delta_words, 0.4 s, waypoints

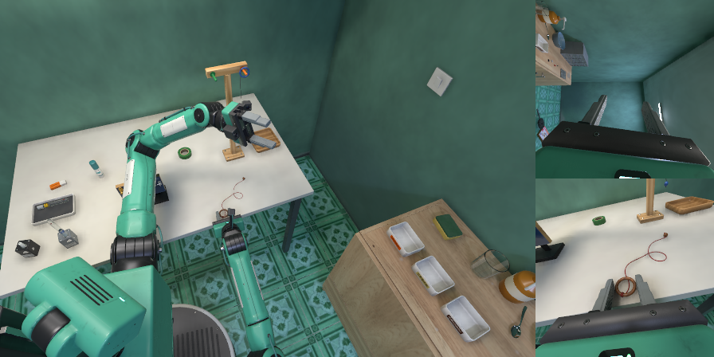R -135 1009 587, -30 44 85, 94 0 33, 39. L 21 499 521, 79 -22 -57, -24 -97 3, 65. Camera 1025, 3 79 61, 100 -4 0

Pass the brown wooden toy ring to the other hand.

R right 2 up 18 near 4 tipaway 0 close 10 L right 0
